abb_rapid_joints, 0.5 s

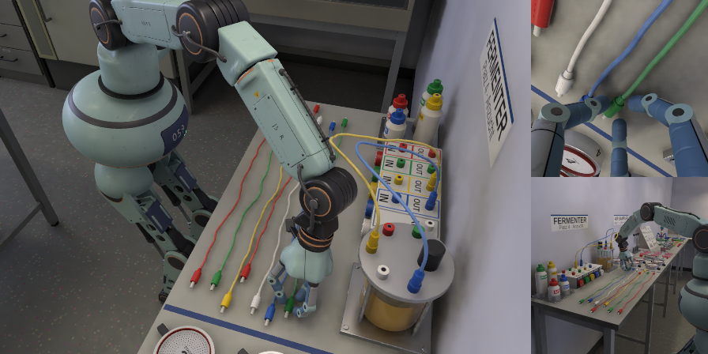R joints 31 63 58 -17 53 -26, 516 -405 19, -12 -26 -96, 99 8 -15, 24, tips 0 -21 146, 17 10 146, -17 10 147. Torso joints 289. Base. Camera 602 -827 756, -23 69 -69, 95 31 -1
MoveAbsJ [30.7,62.7,58.1,-16.5,52.7,-25.9], vmax, fine, tool0;
g_MoveTo 24.3;
Set_thumb [0.0,-21.0,146.4];
Set_index [17.1,9.7,146.2];
Set_middle [-17.2,9.8,146.6];
Set_torso [288.8];
Set_base [0.0,0.0,0.0];

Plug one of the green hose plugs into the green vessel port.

MoveAbsJ [30.6,65.2,56.3,-16.6,52.0,-25.7], vmax, fine, tool0;
g_MoveTo 19.4;
Set_thumb [0.0,-21.0,146.7];
Set_index [16.2,9.2,146.7];
Set_middle [-10.9,6.1,147.3];
Set_base [0.2,0.0,0.0];
